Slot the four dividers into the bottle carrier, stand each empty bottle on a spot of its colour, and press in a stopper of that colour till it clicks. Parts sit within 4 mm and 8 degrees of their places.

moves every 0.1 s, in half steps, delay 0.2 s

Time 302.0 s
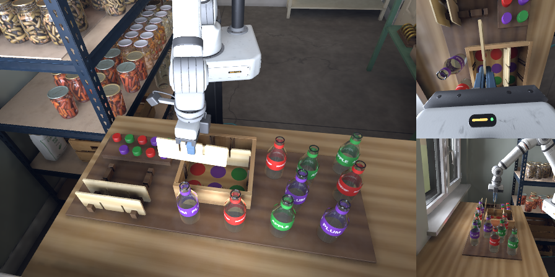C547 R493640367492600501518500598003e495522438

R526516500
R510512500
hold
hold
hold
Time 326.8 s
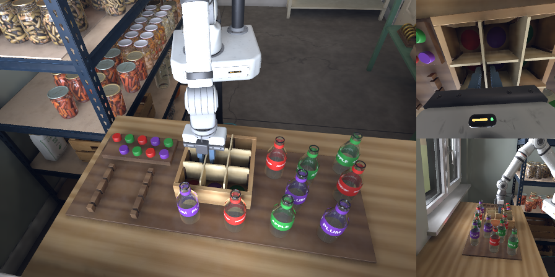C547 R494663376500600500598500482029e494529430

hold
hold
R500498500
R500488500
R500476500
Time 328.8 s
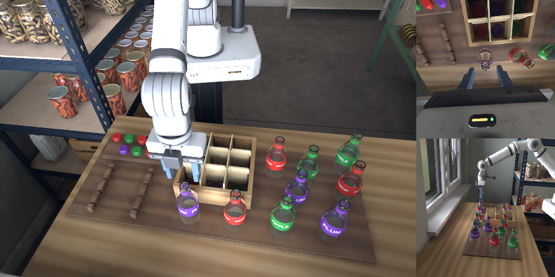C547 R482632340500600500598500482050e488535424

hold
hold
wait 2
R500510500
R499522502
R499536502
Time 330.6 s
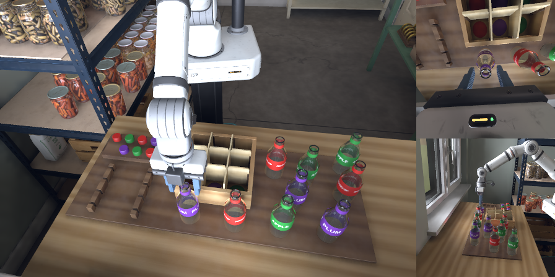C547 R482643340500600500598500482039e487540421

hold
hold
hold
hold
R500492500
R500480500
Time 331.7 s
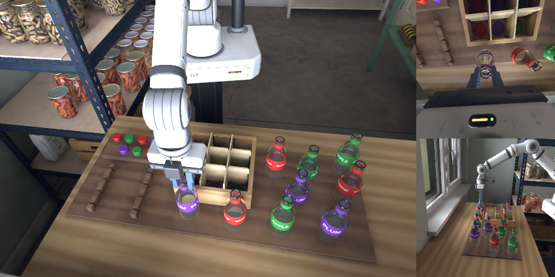C547 R482633340500600500598500482024e488535425

R515404525
R528424548
R540448571
R548472586
R550492593500500500500
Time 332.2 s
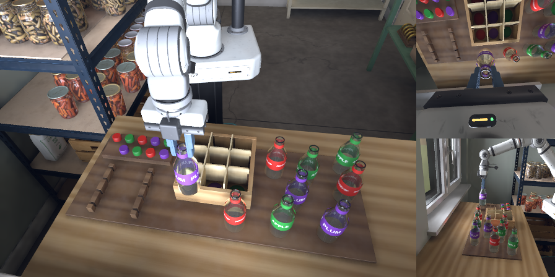C547 R486610347500600500598500482024e490522437

R550508590
R548518586
R538522570
R526524547
R514520524
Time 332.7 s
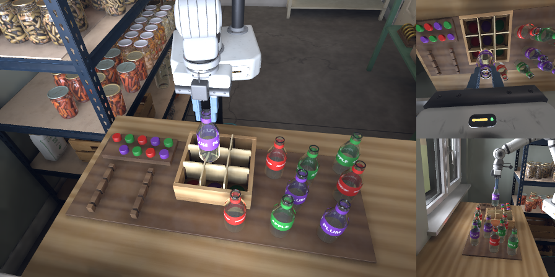C547 R499611370500600500598500482024e495511454

R505514509
R500506503
R500502500
hold
R500498500
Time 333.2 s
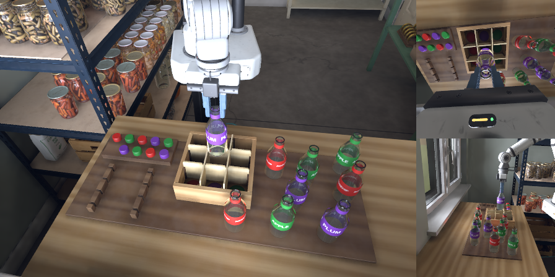C547 R502615375500600500598500482024e496511455

hold
hold
R499510502
R499524502
R499542502
R500554500
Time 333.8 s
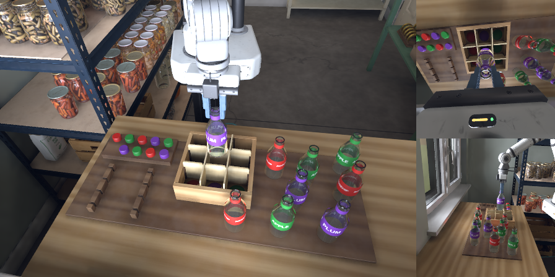C547 R502618375500600500598500482024e496511454

R500568500
R500574500
R499568502
R499554502
R499536502
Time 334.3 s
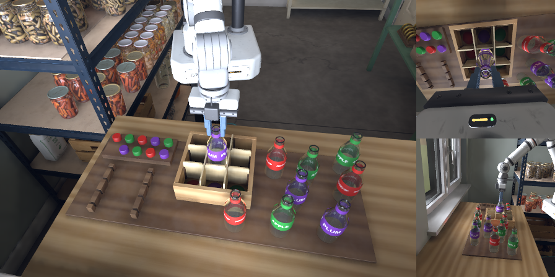C547 R502636375500600500598500482024e497516445

R502522501
hold
hold
R499500502500500500500
hold
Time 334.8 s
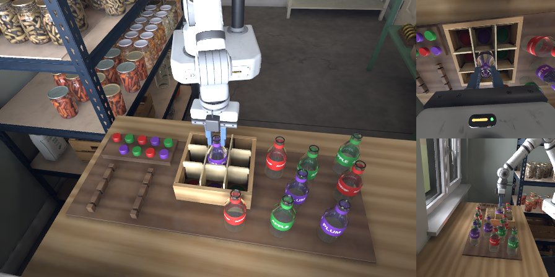C547 R502640375500600500598500482024e497518442

R499502502500500500526
hold
hold
R500500500
hold
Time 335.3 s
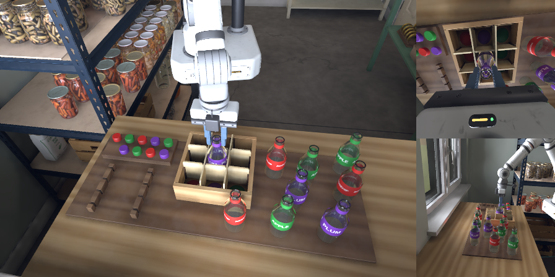C547 R502641375500600500598500482042e497518442

hold
R500498500
R500486500
R500470500
R504444501
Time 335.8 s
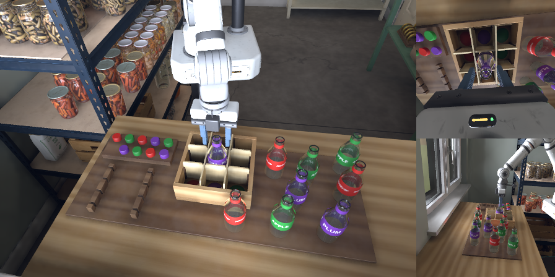C547 R502639375500600500598500482050e497518443

R511422499
R530412498
R551420501
R578450499
R597482499
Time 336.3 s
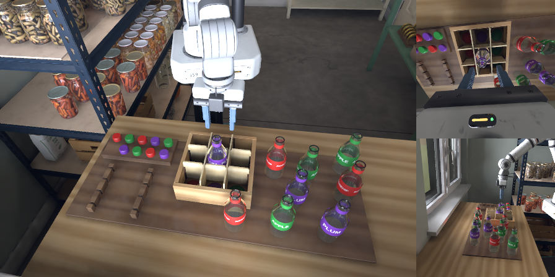C547 R510620375500600500598500482050e498512452

R605512498
R604530500
R598542500
R588548500
R565546499
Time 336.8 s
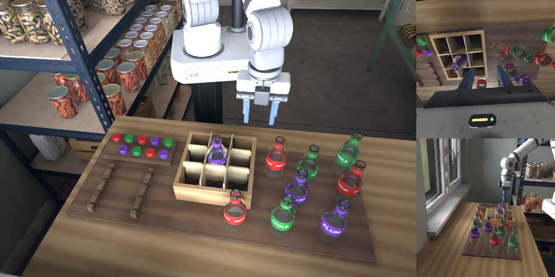C547 R533624374500600500598500482050e510516449

R542540499
R520526501
R507516501
R500506500500500500500
hold
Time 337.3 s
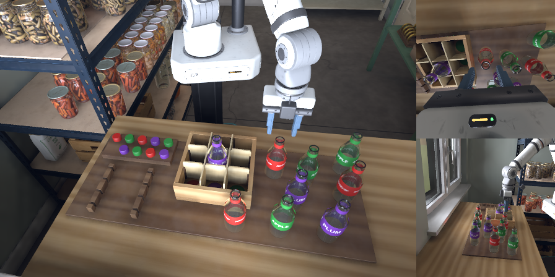C547 R544633374500600500598500482050e516520444

R500498500
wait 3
R500508500
R500520500
R500536500
R500544500
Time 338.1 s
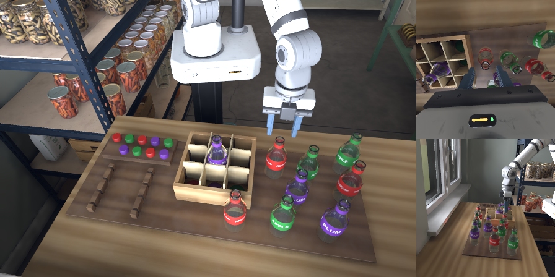C547 R544634374500600500598500482050e516521443

R500538500
R500526500
R500514500
hold
hold
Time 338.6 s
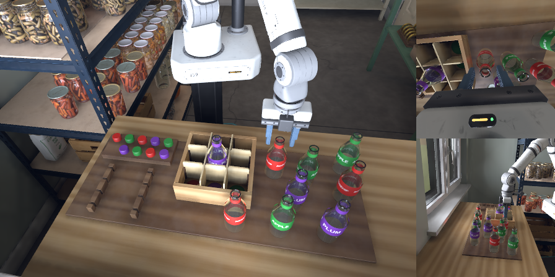C547 R544643374500600500598500482050e518525440

hold
hold
R500498500500500500460
R499498502500500500460
R499500502500500500460
R500500500500500500461
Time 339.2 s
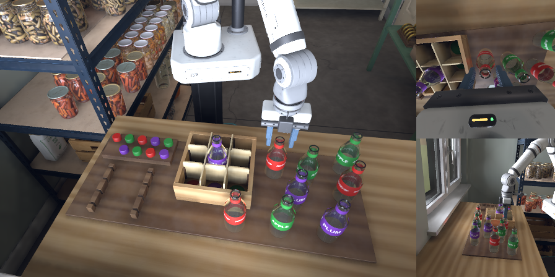C547 R544643374500600500598500482034e518525440

hold
hold
R500498500
R500486500
R500470500
R496444502
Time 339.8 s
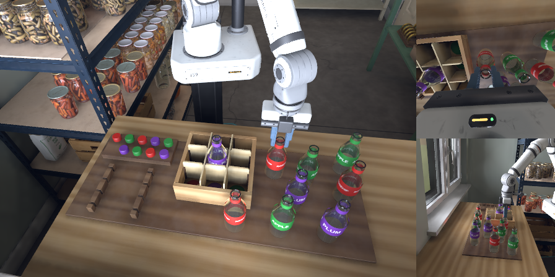C547 R544643374500600500598500482024e518524440

R491420505
R481404508
R469398513
R453402516
R439408520
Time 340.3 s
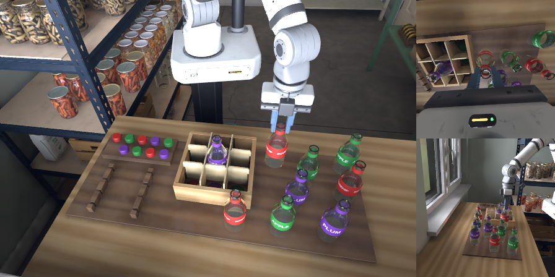C547 R540622376500600500598500482024e512516450

R427420526
R419432529
R411444530
R405452531500500500500
R402464534
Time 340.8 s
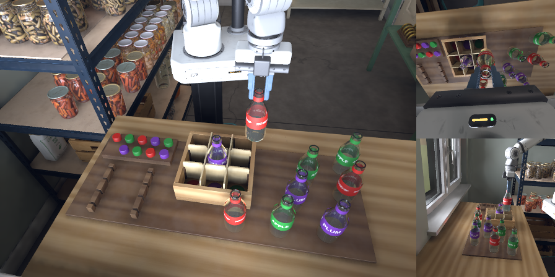C547 R523604382500600500598500482024e501507465

R400476537
R401500535
R408526530
R430556523
R453572516
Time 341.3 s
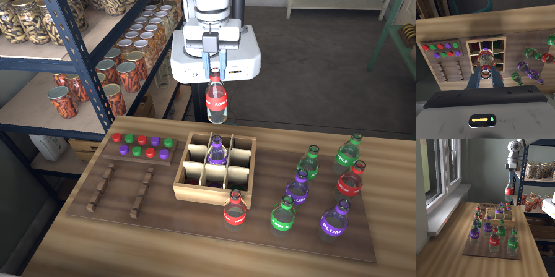C547 R498599391501600500598499482024e493503476

R477568509
R489550504
R497528500
R500512500
R502504501
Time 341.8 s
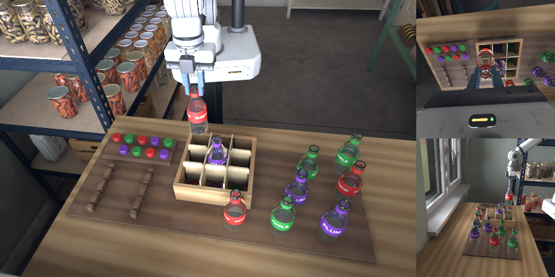C547 R489615394500600500598500483024e491504470

hold
hold
hold
R500508500
R500522500
R500540500
